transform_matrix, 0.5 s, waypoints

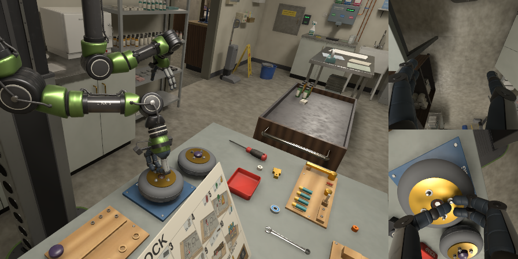R 468 80 76, -6 3 -100, -91 40 7, 2, tips 0 -12 128, 12 8 130, -12 6 129. L 167 551 193, 4 13 -99, -98 17 -1, 126, tips 0 75 145, 12 -74 147, -12 -74 147. Base. Camera 837 -486 648, -35 79 -50, 88 46 12
right matrix: -0.402 -0.914 -0.061 0.468 -0.916 0.401 0.030 0.080 -0.003 0.068 -0.998 0.076; gripper: 0.002; thumb: 0.000 -0.012 0.128; index: 0.012 0.008 0.130; middle: -0.012 0.006 0.129
left matrix: -0.169 -0.985 0.036 0.167 -0.976 0.172 0.133 0.551 -0.137 -0.013 -0.991 0.193; gripper: 0.126; thumb: 0.000 0.075 0.145; index: 0.012 -0.074 0.147; middle: -0.012 -0.074 0.147
base: 0.000 0.000 0.000

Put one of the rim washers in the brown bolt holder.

right matrix: -0.402 -0.914 -0.062 0.468 -0.916 0.401 0.030 0.080 -0.003 0.069 -0.998 0.099; gripper: 0.000; thumb: 0.000 -0.010 0.127; index: 0.012 0.006 0.129; middle: -0.012 0.005 0.129
left matrix: -0.169 -0.985 0.036 0.167 -0.976 0.172 0.133 0.551 -0.137 -0.013 -0.990 0.193
